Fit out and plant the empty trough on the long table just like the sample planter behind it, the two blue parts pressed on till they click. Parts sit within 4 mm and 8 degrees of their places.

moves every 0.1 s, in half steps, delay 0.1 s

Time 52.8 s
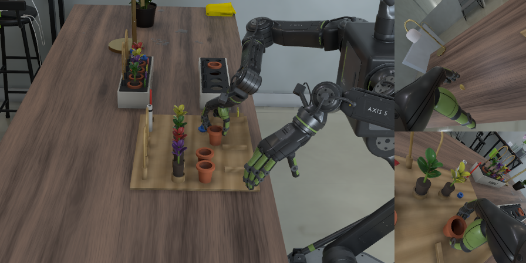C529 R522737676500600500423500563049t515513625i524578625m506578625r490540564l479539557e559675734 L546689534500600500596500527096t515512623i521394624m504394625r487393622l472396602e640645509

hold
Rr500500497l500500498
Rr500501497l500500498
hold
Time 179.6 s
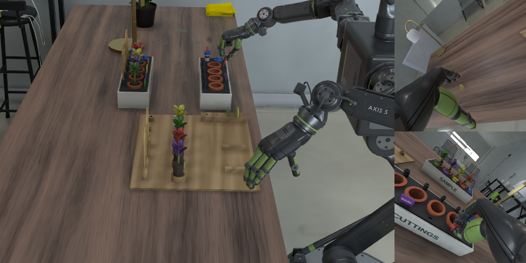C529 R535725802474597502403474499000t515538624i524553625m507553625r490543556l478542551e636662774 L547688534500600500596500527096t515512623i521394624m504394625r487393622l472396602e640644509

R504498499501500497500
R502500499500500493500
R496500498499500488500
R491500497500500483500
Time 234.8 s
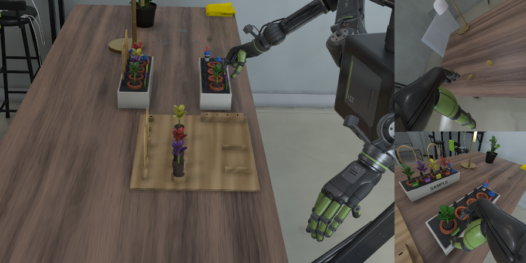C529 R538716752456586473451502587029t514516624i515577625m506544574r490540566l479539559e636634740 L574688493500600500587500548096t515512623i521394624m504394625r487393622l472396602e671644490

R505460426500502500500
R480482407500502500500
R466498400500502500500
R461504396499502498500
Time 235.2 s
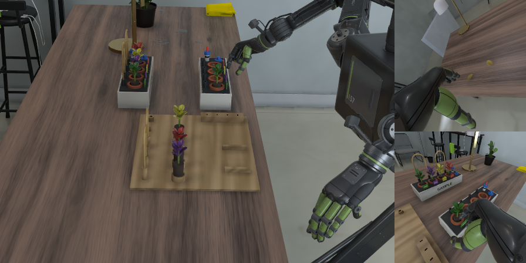C529 R537711737455586474453502588029t514516624i515577625m506544574r490540566l479539559e638634739 L574688493500600500587500548096t515512623i521394624m504394625r487393622l472396602e671644490

R461502396499504498500
R461502396
R462502398500502500500
R462502398500502500500
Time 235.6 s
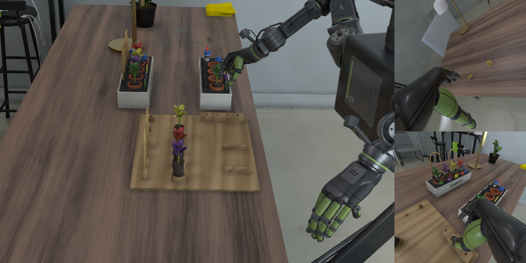C529 R528712712455586475455502589029t514516624i515577625m506544574r490540566l479539559e618646746 L574688493500600500587500548096t515512623i521394624m504394625r487393622l472396602e671644490

R464504397500502500500
R464504397500502500500
R465504395500504500500
R471502394
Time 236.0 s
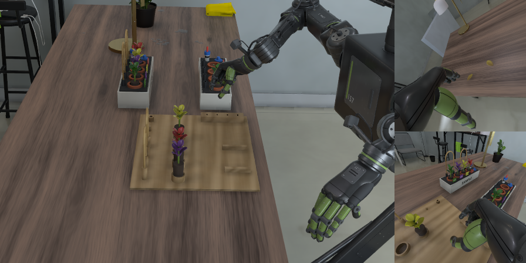C529 R521712692454586476456502590029t514516624i515577625m506544574r490540566l479539559e598658746 L574688493500600500587500548096t515512623i521394624m504394625r487393622l472396602e671644490

R477502392502502499500
R480502393
R480502393500502500500e394556408
R483504393500504500500e400528403
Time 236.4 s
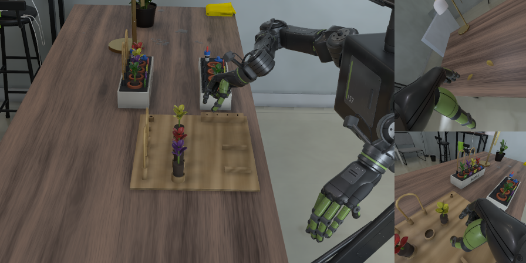C529 R515713666454586477458502591029t514516624i515577625m506544574r490540566l479539559e565678727 L574688493500600500587500549096t515512623i521394624m504394625r487393622l472396602e671644490

R484502390e403484397
R484500390500502500500e411452394
R483498393e425444394
R484500395500502500500e441460388
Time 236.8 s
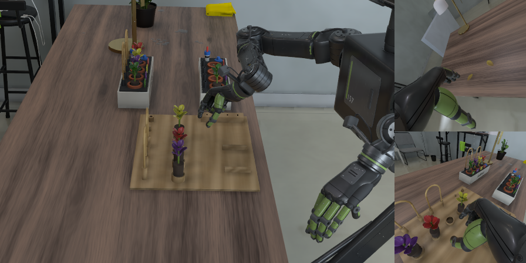C529 R511713646454586479460501592029t514516624i515577625m506544574r490540566l479539559e549674710 L574689493500600500587500549096t515512623i521394624m504394625r487393622l472396602e671644490

R485504399498502501500e457480394
R487518417498502501500e473500414
R491536441e486516437
R496552469e496526462
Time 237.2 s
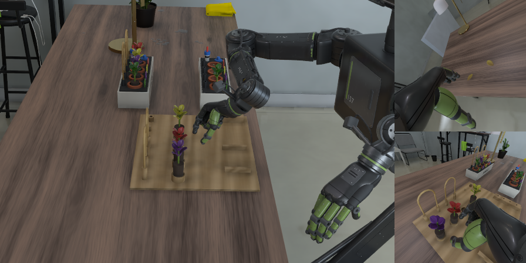C529 R507717624453586479462501592029t514516624i515577625m506544574r490540566l479539559e538670685 L574689492500600500587500549096t515512623i521394624m504394625r487393622l472396602e671644490

R502558492
R503548501
R502532503
R501514502
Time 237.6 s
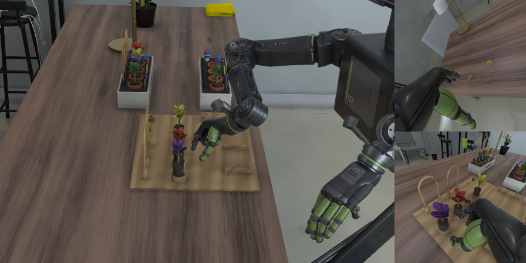C529 R507728623453586479462501592029t514516624i515577625m506544574r490540566l479539559e538676683 L573689493500600500587500548096t515512623i521394624m504394625r487393622l472396602e671644490

R501504502
hold
hold
hold
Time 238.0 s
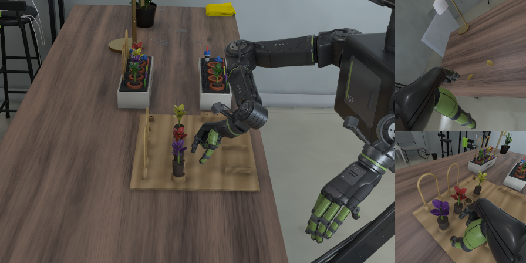C529 R507729622453586479462501592029t514516624i515577625m506544574r490540566l479539559e539676683 L574689492500600500587500548096t515512623i521394624m504394625r487393622l472396602e671644490

hold
hold
R502496506
hold
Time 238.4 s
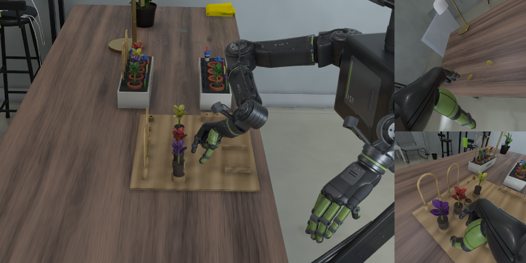C529 R507729623453586479461501592029t514516624i515577625m506544574r490540566l479539559e539676683 L574689492500600500587500548096t515512623i521394624m504394625r487393622l472396602e671644490

hold
hold
R492502503499500498500
R481508501
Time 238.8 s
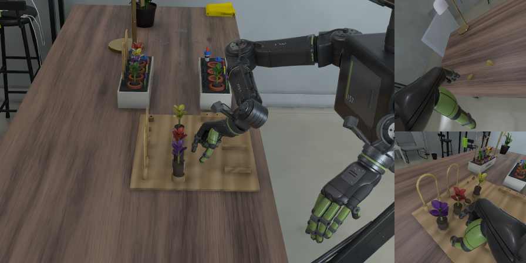C529 R507729623453586479461502592029t514516624i515577625m506544574r490540566l479539559e539676683 L574689493500600500587500548096t515512623i521394624m504394625r487393622l472396602e671644490

R470516499499500498500
R464520498
R460522498
R459520496e498500489
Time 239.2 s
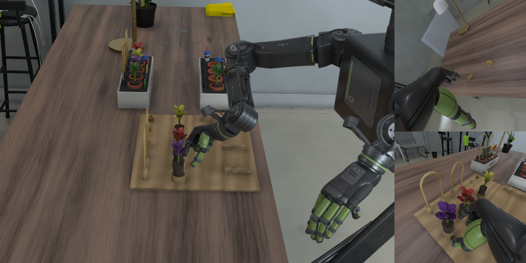C529 R499733622454586479462502592029t514516624i515577625m506544574r490540566l479539559e539678683 L573689493500600500587500548096t515512623i521394624m504394625r487393622l472396602e671644490

R469516497
R479510497
R488504501
R497500502
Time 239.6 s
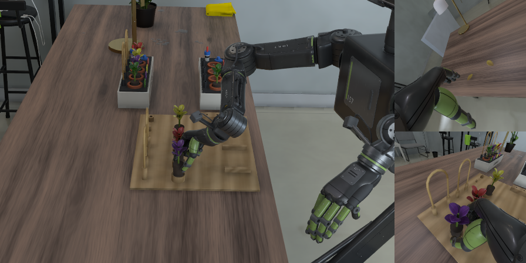C529 R494736622454586479461502592029t514516624i515577625m506544574r490540566l479539559e538678681 L573689492500600500587500548096t515512623i521394624m504394625r487393622l472396602e671645490

hold
hold
Rt500505500i500495500
hold
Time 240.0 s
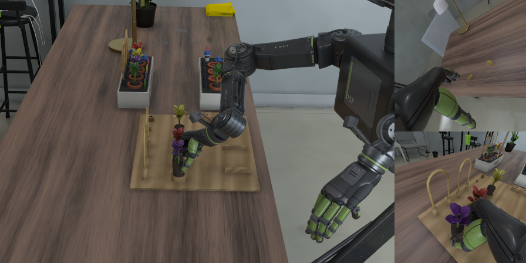C529 R493736622454586478461502592029t514517624i515577625m506544574r490540566l479539559e538678681 L573689493500600500587500548096t515512623i521394624m504394625r487393622l472396602e671645490

Rt500505500i500494500
Rt500504500i500494500
Rt500504500i500494500
Rt500504500i500494500
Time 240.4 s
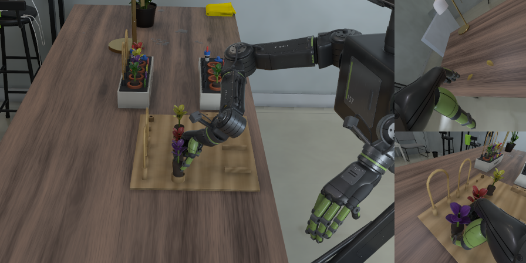C529 R493736622454586478461502592019t515522624i515569626m507544574r490540566l479539559e538678681 L573689492500600500587500548096t515512623i521394624m504394625r487393622l472396602e671645490

Rt501500500i500498500
Rt501505499i501495499m500500499r500500499
Rt501508498i501492498m500500497r500500497l500500497
Ri501493498
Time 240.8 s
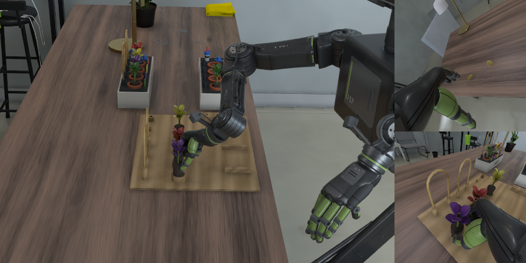C529 R493736622454586479461502592017t515523625i515567626m507544573r490540565l479539559e538678681 L573689493500600500587500548096t515512623i521394624m504394625r487393622l472396602e671645490

Rt500509498i501492498m500500497r500500497
Rm500500497r500500497l501501498
Rt500508499m500500497l501501498
Rm500500497r500500497l501501498
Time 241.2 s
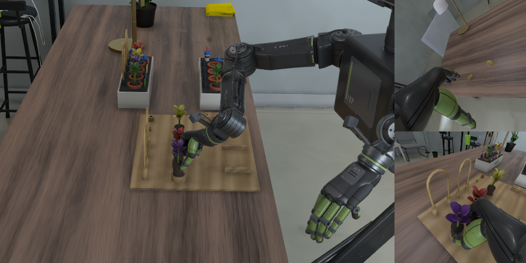C529 R493736622454586479461502592017t515524624i515567625m507544569r490540561l479540555e538678681 L573689493500600500587500548096t515512623i521394624m504394625r487393622l472396602e671645490

Rm500500497l500500498
R501494502
R501486502m500500497r500501498l500501498
R501476502
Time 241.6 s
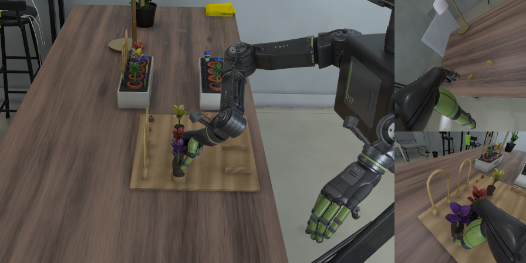C529 R493735622454586479461502592017t515524625i515567625m507544566r490540559l479540553e538678681 L573689493500600500587500548096t515512623i521394624m504394625r487393622l472396602e671645490

R501466502
R512458504r499502499
R534456504e497476507
R552452513
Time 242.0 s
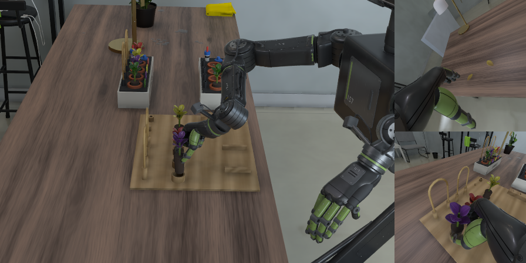C529 R495728622454586478462502592017t515524625i515567625m507544564r490542557l479541552e538675682 L573689492500600500587500548096t515512623i521394624m504394625r487393622l472396602e671645490

R560444534
R553448563
R532460590
R517470604e534478603
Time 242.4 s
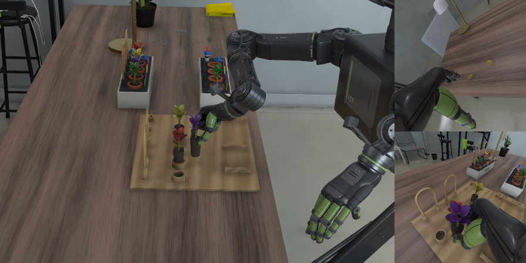C529 R507717634454586478461502592017t515524625i515567625m507544564r490542557l479541552e541670695 L574689492500600500587500548096t515512623i521394624m504394625r487393622l472396602e671644490

R514474609e544472603
R514472609
R514472609
R513472608
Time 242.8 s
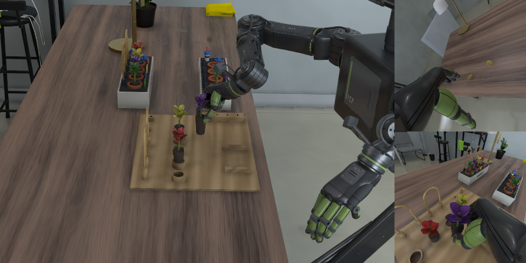C529 R510711657454586478461503592017t515524625i515567625m507544564r490542557l479541552e553665718 L573689493500600500587500548096t515512623i521394624m504394625r487393622l472396602e671644490

R513474608
R513474608
R514472606
R514472606
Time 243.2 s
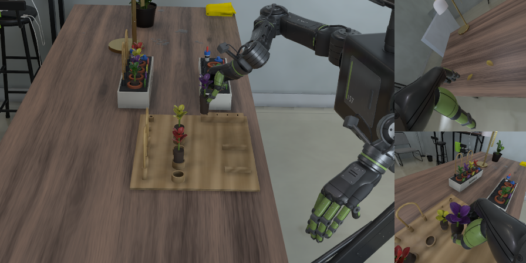C529 R513706677454586478461502592017t515524625i515567625m507544564r490542557l479541552e569663733 L574688493500600500587500548096t515512623i521394624m504394625r487393622l472396602e671644490

R513474608
R513474608
R513472608
R513474605e609508522 Le500500500
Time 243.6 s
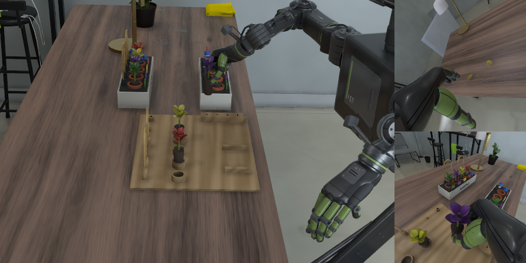C529 R517700703454586478461502592017t515524625i515567625m507544564r490542557l479541552e600661746 L574688493500600500587500548096t515512623i521394624m504394625r487393622l472396602e671644490

R513474605
R511474606
R511474606
R511474606
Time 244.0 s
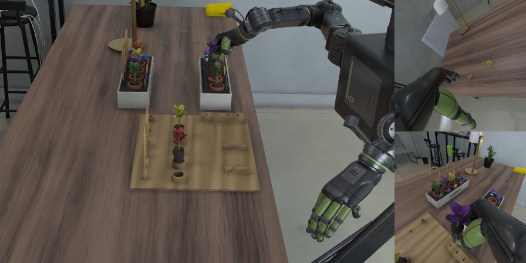C529 R520694726454586479461502592017t515524625i515567625m507544564r490542557l479541552e620663747 L574688493500600500587500548096t515512623i521394624m504394625r487393622l472396602e671644490

R513472605499500503500e553510493
R513472605e544512494
R510474604e528506495
R510478604e519506497
